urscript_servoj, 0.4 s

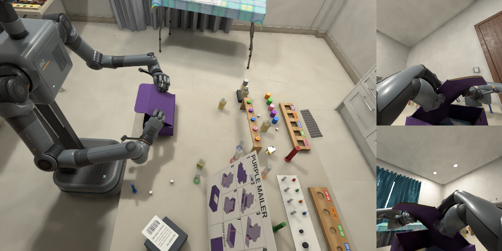R joints 11 24 -4 93 123 -59 -53, 555 -78 131, 3 94 -33, 55 26 80, 4, tips 16 38 123, 25 58 124, 6 57 123, -13 56 120. L joints 9 20 0 92 120 -62 -52, 554 88 127, 5 -95 -30, -56 22 -80, 4, tips 17 -39 122, 25 -59 124, 6 -59 123, -13 -57 120. Torso joints 653. Base. Camera 685 -748 941, 3 60 -80, 100 3 6
servoj([0.1906, 0.4258, -0.0721, 1.6229, 2.1517, -1.0267, -0.9190]) # right
rq_move(245) # right
set_thumb([0.016, 0.038, 0.123]) # right
set_index([0.025, 0.058, 0.124]) # right
set_middle([0.006, 0.057, 0.123]) # right
set_ring([-0.013, 0.056, 0.120]) # right
servoj([0.1634, 0.3471, 0.0077, 1.6139, 2.0975, -1.0867, -0.9072]) # left
rq_move(245) # left
set_thumb([0.017, -0.039, 0.122]) # left
set_index([0.025, -0.059, 0.124]) # left
set_middle([0.006, -0.059, 0.123]) # left
set_ring([-0.013, -0.057, 0.120]) # left
set_torso([0.653])
set_base([0.000, 0.000, 0.0000])

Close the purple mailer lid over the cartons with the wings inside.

servoj([0.1899, 0.4029, -0.0566, 1.6006, 2.1614, -1.0689, -0.9955]) # right
rq_move(254) # right
set_thumb([0.017, 0.047, 0.120]) # right
set_index([0.025, 0.053, 0.122]) # right
set_middle([0.006, 0.055, 0.122]) # right
set_ring([-0.013, 0.055, 0.120]) # right
servoj([0.1654, 0.3256, 0.0215, 1.5820, 2.1071, -1.1295, -0.9867]) # left
rq_move(255) # left
set_thumb([0.017, -0.044, 0.120]) # left
set_index([0.025, -0.053, 0.122]) # left
set_middle([0.006, -0.056, 0.122]) # left
set_ring([-0.014, -0.056, 0.120]) # left
set_base([0.000, 0.000, -0.0005])
